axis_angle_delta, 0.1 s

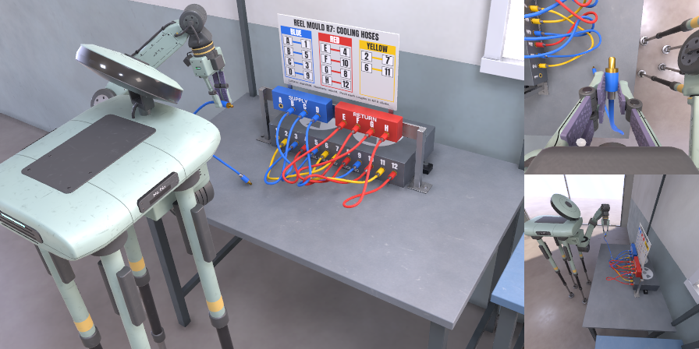R 476 52 384, 1 -19 -98, -100 -2 0, 16. Base. Camera -609 -977 1210, 61 51 -60, 57 -81 -11

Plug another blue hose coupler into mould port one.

position: 0.0 0.1 0.0; rotation: 0.86 -0.38 -0.34 0.2; gripper: 0.0
base: -0.2 3.7 0.0
